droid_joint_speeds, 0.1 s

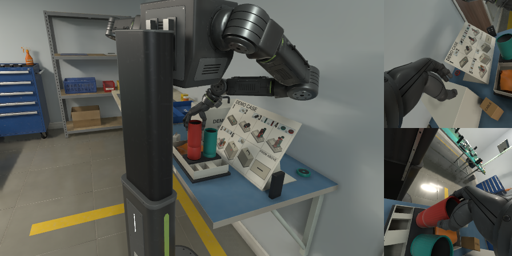R joints 62 15 -110 123 62 -50 -23, 174 76 1003, 7 3 -100, -67 74 -3, 52, tips 12 12 104, 17 76 107, 3 77 105, -10 73 102, -23 74 92. L joints 72 98 -94 118 -52 36 115, 383 328 1122, 11 -17 -98, -53 82 -20, 27, tips 13 -19 104, 20 -59 106, 5 -59 105, -8 -34 55, -18 -33 50. Torso joints 921. Base. Camera -456 -608 1357, 62 70 -36, 75 -66 3

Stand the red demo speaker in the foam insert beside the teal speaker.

[-0.03, 0.01, -0.01, -0.06, 0.04, 0.06, -0.08, 0.54, 0.000, 0.000, 0.000, 0.000, 0.000, 0.000, 0.000, 0.000, 0.000, 0.000, 0.000, 0.000, 0.000, 0.000, 0.000, 0.00, 0.00, 0.00, 0.00, 0.00, 0.00, 0.00, 0.66, 0.000, 0.000, 0.000, 0.000, 0.000, 0.000, 0.000, 0.000, 0.000, 0.000, 0.000, 0.000, 0.000, 0.000, 0.000, 0.000, 0.000, 0.000, 0.00]
